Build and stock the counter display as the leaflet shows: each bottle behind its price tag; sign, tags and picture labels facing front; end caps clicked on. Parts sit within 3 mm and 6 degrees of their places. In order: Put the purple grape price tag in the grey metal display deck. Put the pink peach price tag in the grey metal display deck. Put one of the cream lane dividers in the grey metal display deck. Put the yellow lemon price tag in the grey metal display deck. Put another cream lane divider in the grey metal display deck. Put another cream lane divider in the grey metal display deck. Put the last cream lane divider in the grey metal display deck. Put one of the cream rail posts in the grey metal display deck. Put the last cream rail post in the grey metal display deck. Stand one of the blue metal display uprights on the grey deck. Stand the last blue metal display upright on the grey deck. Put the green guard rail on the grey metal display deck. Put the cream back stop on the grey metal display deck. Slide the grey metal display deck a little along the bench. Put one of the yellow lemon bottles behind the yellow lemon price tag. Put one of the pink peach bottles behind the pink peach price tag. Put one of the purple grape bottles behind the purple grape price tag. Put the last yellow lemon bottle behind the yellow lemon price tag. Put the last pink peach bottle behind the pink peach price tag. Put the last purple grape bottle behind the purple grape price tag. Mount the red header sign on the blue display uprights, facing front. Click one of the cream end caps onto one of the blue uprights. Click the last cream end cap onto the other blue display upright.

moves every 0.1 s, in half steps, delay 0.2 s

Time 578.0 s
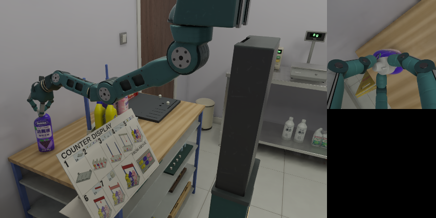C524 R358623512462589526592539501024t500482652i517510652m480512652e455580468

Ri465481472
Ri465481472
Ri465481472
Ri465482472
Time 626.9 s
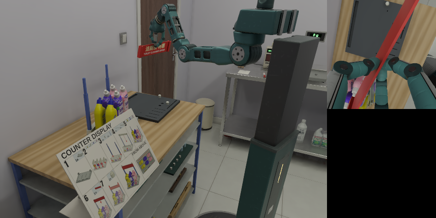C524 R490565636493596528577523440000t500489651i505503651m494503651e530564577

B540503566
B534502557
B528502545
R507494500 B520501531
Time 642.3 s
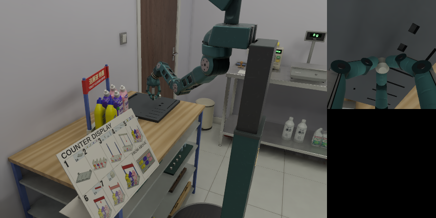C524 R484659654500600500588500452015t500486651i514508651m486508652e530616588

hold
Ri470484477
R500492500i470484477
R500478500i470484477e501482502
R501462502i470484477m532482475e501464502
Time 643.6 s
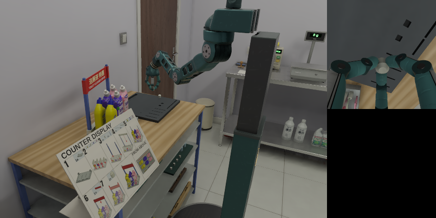C524 R484640654501600500588499452015t500486651i514508651m486508652e529599588

R499460498t500523486i469485477m532482475e500458500
R499466498t500523487i469485478m532482475e502460499
R500478500i469485478m532482475e502470499
Ri469485477m532482475
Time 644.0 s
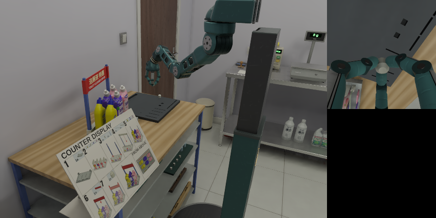C524 R483632653501600500588499452015t500486651i514508651m486508652e529591588

Ri469485477m532482475
Ri469485477m532482475
Ri469485477m532482475
Ri469485477m532482475
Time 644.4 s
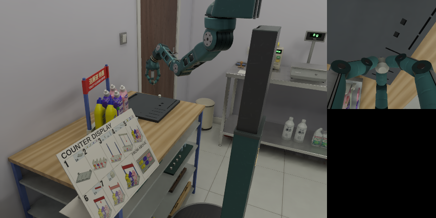C524 R484630654501600500588499452015t500485651i514508651m486508652e529587588

R491492493500498500500i469485477m532482475
R478482483497494499500i469485477m532482475
R460468468496490498500i469485477m532482475
R445456454495486499500i469485477m532482475
R433448442495484499500i469485477m532482475
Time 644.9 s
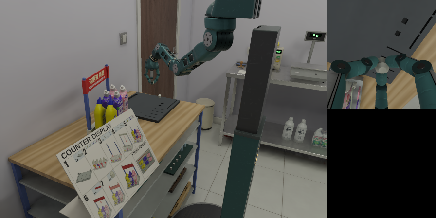C524 R482629652501600499589499454015t500485651i514508651m486508652e528587588

R427444436493482497500i469485477m532482475
R426440435493480497500i469485477m532482475
R427442432495480499500i469485477m532482475
R427442429496482500500i469485477m532482475
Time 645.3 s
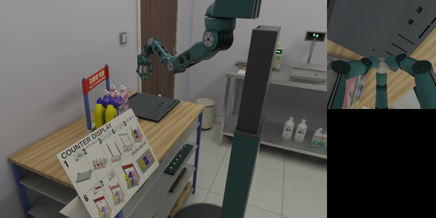C524 R471620643502600496593497462015t500485651i514508651m486508652e519582586

R429442428497482499500i469485477m532482475
R432444424497482499500i469485477m532482475
R433446423497482499500i469486477m532482475
R434446421498482501500i469486477m532482475
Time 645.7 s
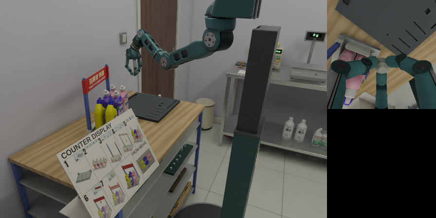C524 R454607627504600494597494477015t500485651i514508651m486508652e509576583

R436448417498482501500i469486477m532482475
R440452415498480501500i469486477m532482475
R442454411499480503500i469486477m532482475
R443458408499482503500i469486477m532482475
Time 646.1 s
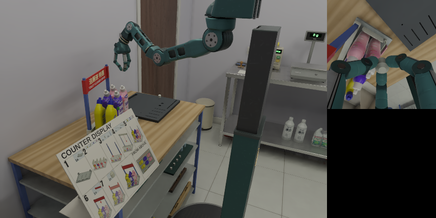C524 R440596611505600493599494490015t500485651i514508651m486508652e500569576

R444462406501482502500i469486477m532482475
R445468405501482502500i469486477m532482475
R448472401502482503500i469486477m532482475
R453476398502482503500i469486477m532482475
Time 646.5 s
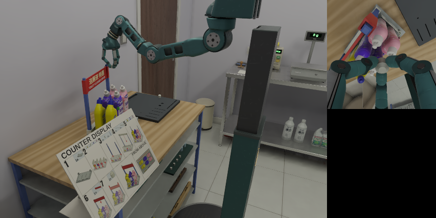C524 R428587592505600494600495504015t500485651i514508651m486508652e491564568

R456478396502482503500i469486478m532482475
R460480394502482503500i469486478m532482475
R463484392502484503500t499523487i469486478m532482475
R465486391502484503500t499523487i469486477m532482475
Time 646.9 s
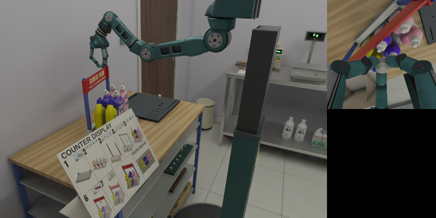C524 R418582571503600496599497517015t500485651i514508651m486508652e484561556

R467488389502484503500t499523487i469486477m532482475
R471492396502484503500i469486477m532482475
R476500409502486503500i469486477m532482475
R483510436501490502500i469486478m532482475
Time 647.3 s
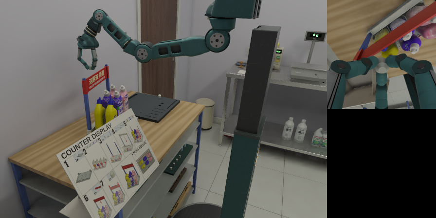C524 R411579552502600498596499527015t500485652i514508651m486508652e480558544

R489524467t499523487i469486478m532482475
R497526490t499523487i469486478m532482475
R500518500i469486477m532482475
R500504500t499523486i469486477m532482475
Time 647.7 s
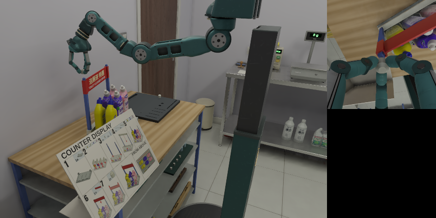C524 R406581535501600500594500535015t500485652i514508651m486508652e478558535

Rt499523487i469486478m532482475
Rt499523487i469486478m532482475
Rt499523487i469486478m532482475
R501500502503500501500t499523487i469486478m532482475
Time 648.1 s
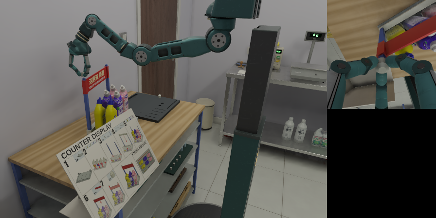C524 R406583535500600499594500535015t500485652i514508651m486508652e479559535

R501506502506500499500t499523487i469486478m533482475
R502510499508500498500t499523487i469486478m533482475
R501510497i469486477m533482474
R502508499i469486477m532482474
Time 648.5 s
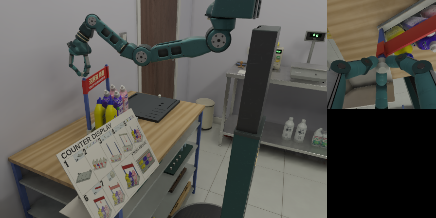C524 R406583535500600501594500535015t500485652i514508651m486508652e479560534

R500508500502500499500i469486477
R501508502t499523487i469486478m533482475
R500508500t499523487i469486478m532482475
R500510500t499523487i469486478m532482475
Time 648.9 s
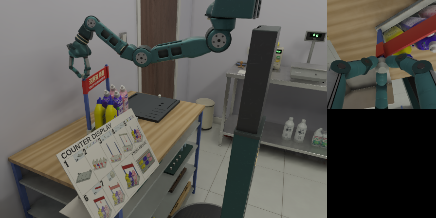C524 R406585535502600504594497535015t500485652i514508651m486508652e479560533

R500510500i469486477
R500510500i469486477
R500510500t499523487i469486478m533482475
R500512500t499525485i467485475m534481472
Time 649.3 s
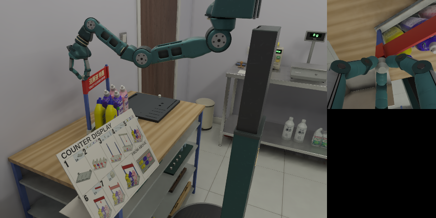C524 R406587535502600504594497535015t500485652i514508651m486508652e479561533

Rt499528482i464483470m537479467
Rt499531479i461481465m540478462
Rt499532478i460481464m541477460
Rt499532478i460481464m541477460
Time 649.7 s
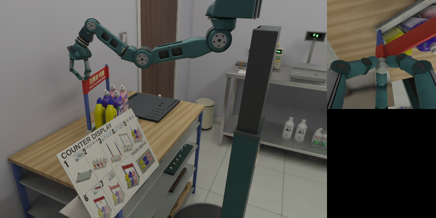C524 R406588535501600504594497535015t500485651i514508651m486508652e479562533

Rt499525485i468484476m534481473
R500504500t500509496i487494494m513493493
R500500500t500499500i500500501m500500501
R500500500t500499500i501500500m499500500
Rt500499499i501501499m499501499
Rt500499499i501501499m499501499
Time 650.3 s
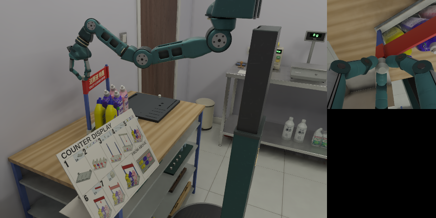C524 R406588535502600504594497535017t500484652i515508652m485509652e479562533

R500496500t500497499i502501499m497501499
R500478500t500497500i502501500
R499458503i502501500m498501500
R506456518498502497500t500497501i501501501m499501501
